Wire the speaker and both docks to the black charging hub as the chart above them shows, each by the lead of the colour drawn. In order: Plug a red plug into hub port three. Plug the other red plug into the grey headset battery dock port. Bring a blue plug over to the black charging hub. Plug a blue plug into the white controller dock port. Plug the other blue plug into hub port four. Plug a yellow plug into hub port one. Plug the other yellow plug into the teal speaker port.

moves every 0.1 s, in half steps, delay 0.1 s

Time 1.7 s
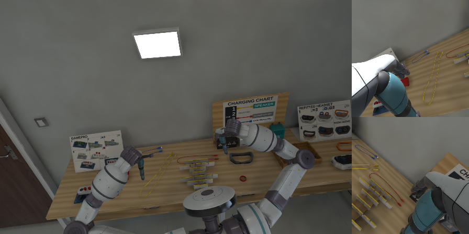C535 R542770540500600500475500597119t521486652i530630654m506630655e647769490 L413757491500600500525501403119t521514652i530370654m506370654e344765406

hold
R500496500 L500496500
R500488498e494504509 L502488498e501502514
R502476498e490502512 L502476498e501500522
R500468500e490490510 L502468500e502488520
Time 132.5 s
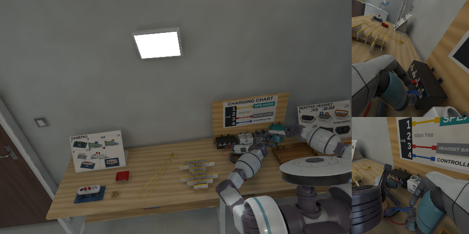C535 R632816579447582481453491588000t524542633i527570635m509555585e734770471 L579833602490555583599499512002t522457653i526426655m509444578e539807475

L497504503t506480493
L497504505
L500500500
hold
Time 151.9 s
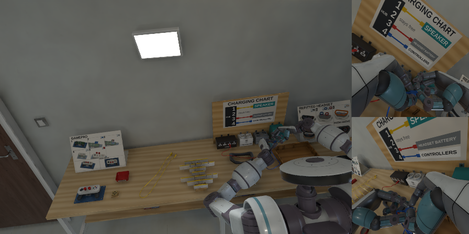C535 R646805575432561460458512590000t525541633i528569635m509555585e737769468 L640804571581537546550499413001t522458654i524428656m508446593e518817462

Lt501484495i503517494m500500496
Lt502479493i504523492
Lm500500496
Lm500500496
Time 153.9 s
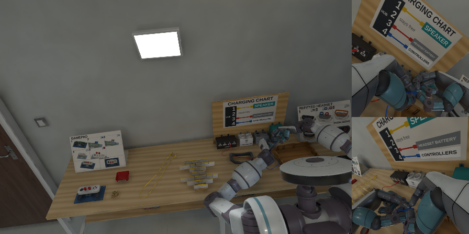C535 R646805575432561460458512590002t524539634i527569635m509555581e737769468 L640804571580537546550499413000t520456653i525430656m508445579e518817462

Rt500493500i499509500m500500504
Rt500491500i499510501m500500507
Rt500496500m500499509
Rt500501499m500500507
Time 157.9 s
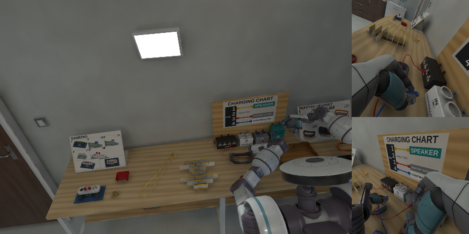C535 R668788582446582481454490588012t524535633i526581636m509554592e745759464 L606824586485561578595486528000t520456653i526430656m508444579e561808475

hold
hold
hold
L501506512502500502500e500486510
L501512526505498505500e502470520
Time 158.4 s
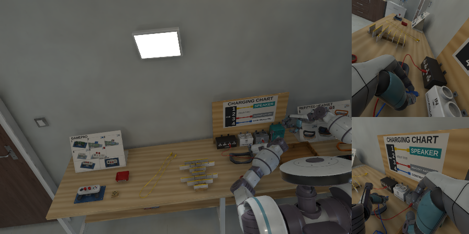C535 R668788582446582481454490588012t524535633i526581636m509554592e745759464 L606824587486561578595486528000t520456653i526430656m508444579e562808475

L500518541508498507500e509454531
L502524549508498507500t507480493i502520492e521448530
L497520546507496505500e525454523
L497516533505498503500e523472513
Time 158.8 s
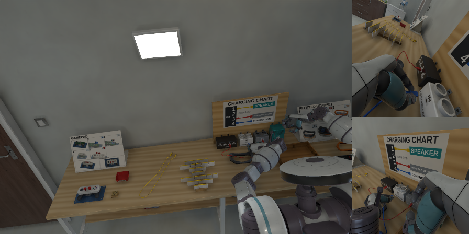C535 R668788582446582481454490588012t524535633i526581636m509554592e745759463 L606829596481555581595490530000t521457653i524430656m508444579e564799480

L496512519
L498508509
hold
hold
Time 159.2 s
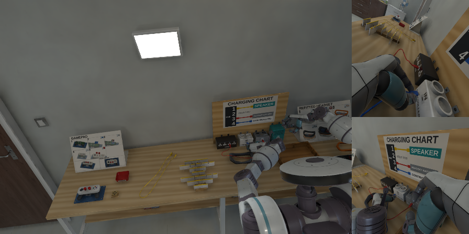C535 R668788582446582481454490588012t524535633i526581636m509554592e745759464 L605831600480554582595490530000t523457653i524430656m508444579e568795482

Lt504480493
hold
hold
hold
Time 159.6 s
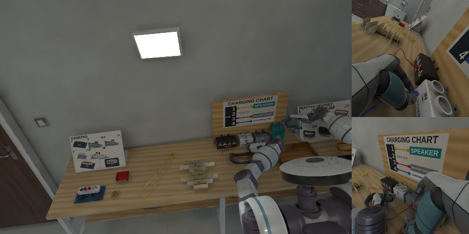C535 R668788582446582481454490588012t524535633i526581636m509554592e745759464 L605831600480554582595490530000t522457653i524430656m508444579e568795482

hold
L500502502500500502500t503480493
L499504506499502506500e501490506
L500504508498506509500e500486508
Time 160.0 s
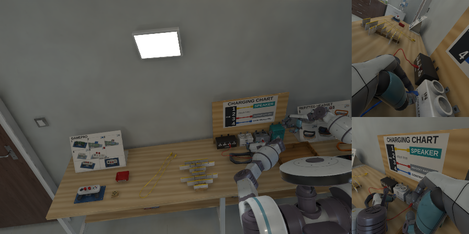C535 R668788582446582481454490588012t524535633i526581636m509554592e745759464 L605831600479554582595491530000t522457653i524429656m508444579e568795482

L500504508498506509500e497488507
L502504508500506508500e501488506
L502506508500506508500e501490506
L502502508499506506500e500486508
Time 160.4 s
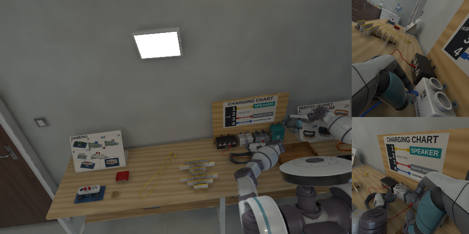C535 R668788582446582481454490588012t524535633i526581636m509554592e745759464 L605832602479553582597498526000t522456653i524429656m508444579e568792483

L502504508497506507500e501488506
L499504506499504506500e503492503
L497506505
L497504503
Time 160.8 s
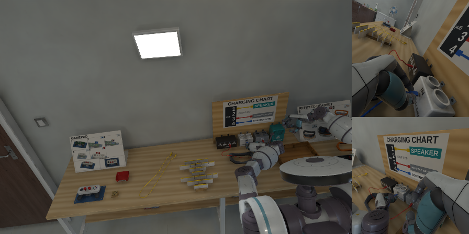C535 R668788582446582481454490588012t524535633i526581636m509554592e745759463 L605833603479553582597502523000t522456653i524429656m508444579e568790484

L498502502t503480493
R500500500 L498504502
L498504502
L498504502
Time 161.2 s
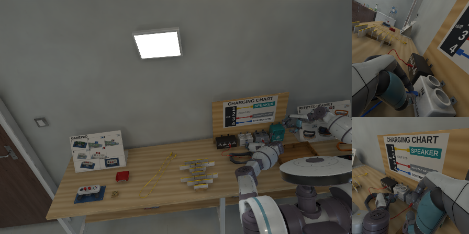C535 R668788582446582481454490588012t524535633i526581636m509554592e745759464 L605834604479553582597502523000t521456653i524429656m508444579e569790484

L497504503
L500500500
hold
hold
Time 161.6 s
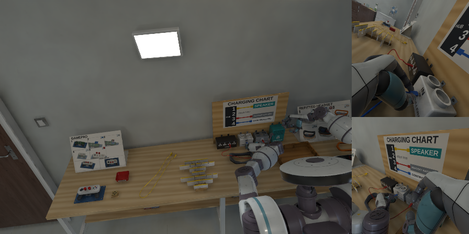C535 R668788582446582481454490588012t524535633i526581636m509554592e745759463 L605834604480553582597502523000t521456653i524429656m508444579e569790484

hold
hold
hold
hold
L500500502500498498500
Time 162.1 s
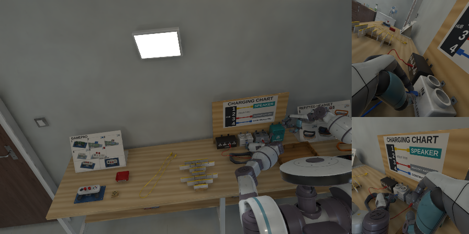C535 R668788582446582481454490588012t524535633i526581636m509554592e745759464 L605834604480553582597502523000t521456653i524429656m508444579e569790484

L503498503501496496500t503481493i504521491
L503498505501498496500
L502500508501498496500
L500500510
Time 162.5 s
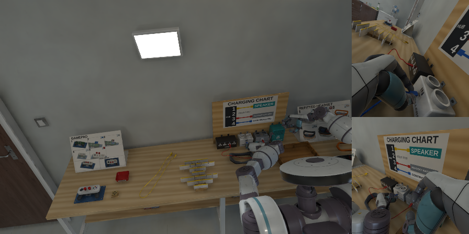C535 R668788582446582481454490588012t524535633i526581636m509554592e745759463 L605834604479553582597500524000t520456653i525430655m508444579e570790484

L501500512
hold
hold
hold
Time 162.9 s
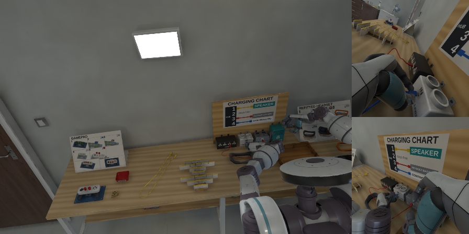C535 R668787582446582481454490588012t524535633i526581636m509554592e745759463 L605833604479553582597499525000t519456652i525429655m508444579e571789484

hold
L499502506
L498502500
L498504498
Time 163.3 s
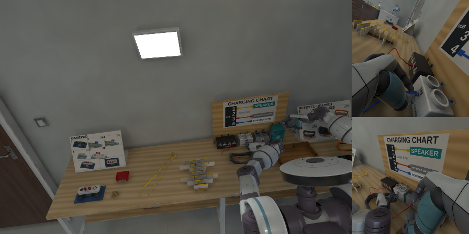C535 R668788582446582481454490588012t524535633i526581636m509554592e745759463 L605833604479553582597499525000t519456652i525429655m508444579e571789484

L499502496
L501500496
hold
hold
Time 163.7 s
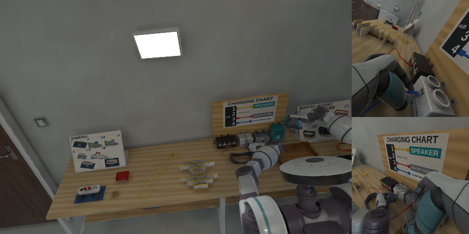C535 R668788582446582481454490588012t524535633i526581636m509554592e745759464 L605834604479553582597499525000t520456652i525429655m508444579e570790484

hold
L502502500502502498500e494514493
L500502498507504492500e485532487
L498502498508504490500e480538484
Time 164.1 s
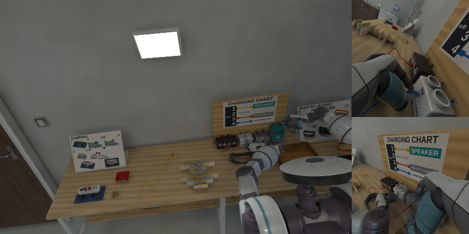C535 R668788582446582481454490588012t524535633i526581636m509554592e745759463 L605834604480553583597498524000t520456652i525429655m508444579e569791484

L498502498508504490500e483534485
L500502498509504492500e485532485
L500502500509504492500e488530484
L498500500507502494500
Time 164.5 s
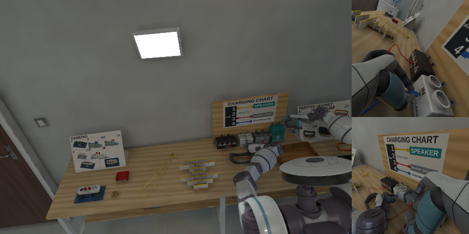C535 R668788582446582481454490588012t524535633i526581636m509554592e745759463 L605834603486549586597490521000t520456652i525429655m508444579e565798480

hold
L500500500t506481494i503521492
hold
hold
